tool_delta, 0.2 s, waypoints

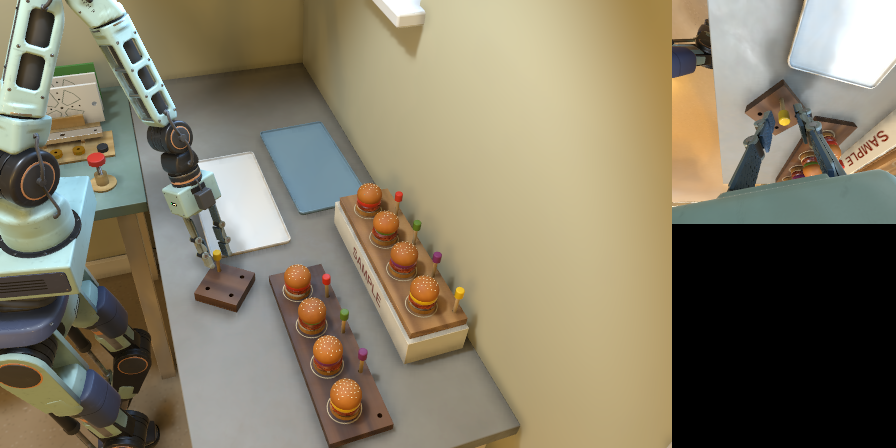R -220 962 916, 26 94 -21, 63 -1 77, 36. Base. Camera 1044, 3 69 73, 100 -4 0

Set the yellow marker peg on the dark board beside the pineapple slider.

R500500500500500500476 B500500500
